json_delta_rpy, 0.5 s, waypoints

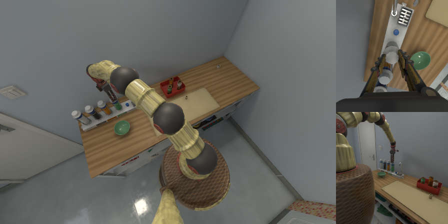R 765 279 223, 0 0 -100, -94 -33 0, 40. Base. Camera 40 165 1054, 41 -23 -88, -48 -88 1

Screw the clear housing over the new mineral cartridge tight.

{"arm": {"position": {"x": 0.3, "y": 0.7, "z": -0.1}, "rotation": {"roll": 0.4, "pitch": 0.2, "yaw": -63.6}, "grip": 0.21}}
